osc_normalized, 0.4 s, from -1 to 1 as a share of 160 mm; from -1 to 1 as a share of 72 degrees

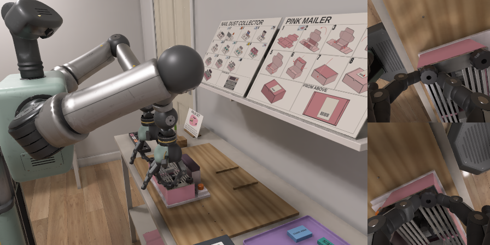R 412 -119 108, 0 1 -100, -92 38 0, 18, tips 0 -19 144, 23 87 141, 0 16 146, -23 82 143. L 412 95 107, 0 0 -100, 91 -40 0, 18, tips 0 19 144, 23 -79 145, 0 -17 146, -23 -80 145. Base. Camera 145 -936 614, 35 88 -32, 92 -39 -4

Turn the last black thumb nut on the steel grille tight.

[0.000, 0.005, 0.001, 0.002, 0.006, -0.256, 0.95, 0.000, 0.000, 0.000, 0.000, -0.026, 0.014, 0.000, 0.000, 0.000, 0.000, 0.000, 0.000, 0.004, 0.004, 0.000, 0.001, -0.002, -0.216, 0.95, 0.000, -0.007, -0.006, 0.000, 0.007, 0.004, 0.000, 0.013, -0.013, 0.000, 0.000, 0.000, 0.000, 0.000, 0.000]
